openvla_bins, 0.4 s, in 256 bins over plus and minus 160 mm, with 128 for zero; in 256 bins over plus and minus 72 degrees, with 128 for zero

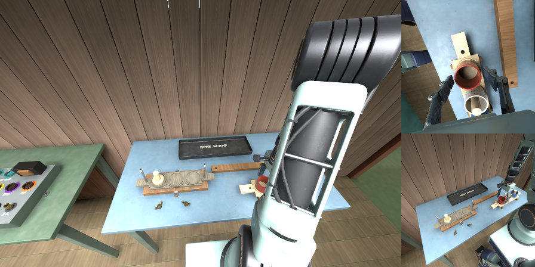R 310 234 688, 1 74 67, -10 -67 74, 85. Base. Camera 718, 0 -74 -67

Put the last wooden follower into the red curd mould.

128 115 117 128 128 128 157 128 128 128
